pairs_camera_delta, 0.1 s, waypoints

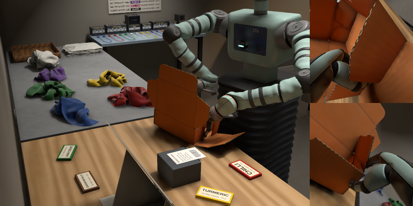R 120 1 1648, -50 86 -1, -68 -41 -61, 55, tips 16 22 105, 15 90 104, 3 90 105. L 188 142 1457, -25 96 14, 75 29 -60, 0, tips 14 -24 104, 17 -33 102, 4 -34 102. Base. Camera 686, -2 -93 -37

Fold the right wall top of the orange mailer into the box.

R: position x=+4 y=+6 z=-4 rotation rx=+1.2 ry=-5.1 rz=-2.9 grip=-1 thumb thumb_x=+0 thumb_y=+0 thumb_z=+0 index index_x=+3 index_y=+2 index_z=-1 middle middle_x=+0 middle_y=+0 middle_z=+0 | L: position x=+0 y=+2 z=+1 rotation rx=+0.6 ry=-0.2 rz=+0.0 thumb thumb_x=+9 thumb_y=-27 thumb_z=-12 index index_x=-2 index_y=+13 index_z=-8 middle middle_x=+1 middle_y=+8 middle_z=-5 | base forward=+0 left=+0 turn_left=+0.0
